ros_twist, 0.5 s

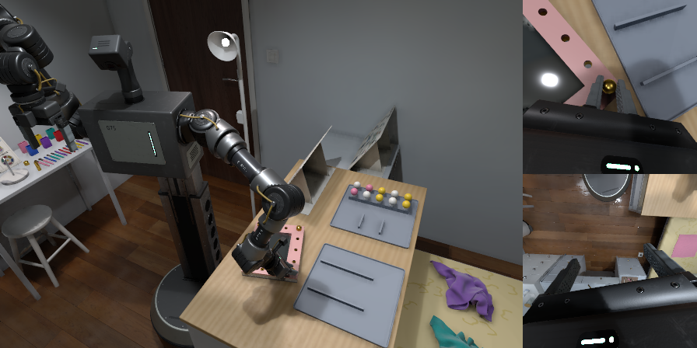R 383 -52 672, 0 0 -100, 0 100 0, 110. L 204 565 51, -40 51 -76, 78 63 1, 23. Base. Camera 1014 683 1100, -78 -20 -59, -21 98 -6

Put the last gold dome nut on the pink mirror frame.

right_twist: {linear: {x: 0.000, y: 0.000, z: 0.000}, angular: {x: 0.00, y: 0.00, z: 0.00}}
right_gripper: {position: 0.110}
left_twist: {linear: {x: 0.000, y: 0.000, z: 0.000}, angular: {x: 0.01, y: 0.00, z: -0.98}}
left_gripper: {position: 0.012}
cmd_vel: {linear: {x: 0.000, y: 0.000}, angular: {z: 0.000}}
